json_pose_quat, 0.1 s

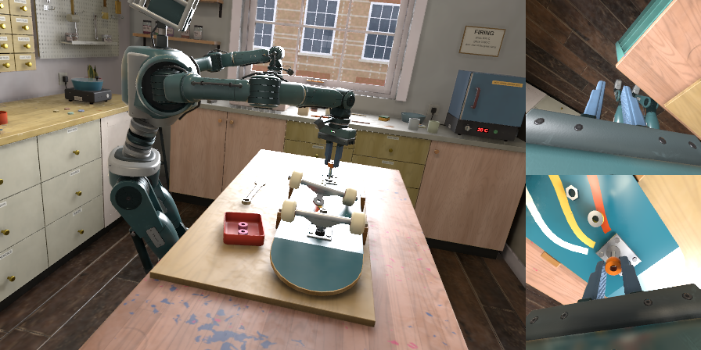R 579 -298 134, -1 0 -100, -58 82 1, 23. L 519 329 233, -1 0 -100, 5 -100 0, 26. Base. Camera 48 -1445 492, 24 91 -32, 97 -22 10
{"right": {"position": [0.579, -0.298, 0.134], "rotation": [0.002, 0.302, -0.953, -0.002], "gripper": 0.023}, "left": {"position": [0.519, 0.329, 0.233], "rotation": [0.001, -1.000, -0.024, 0.003], "gripper": 0.026}, "base": [0.000, 0.000, 0.000]}

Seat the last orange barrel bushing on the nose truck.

{"right": {"position": [0.578, -0.298, 0.126], "gripper": 0.000}}
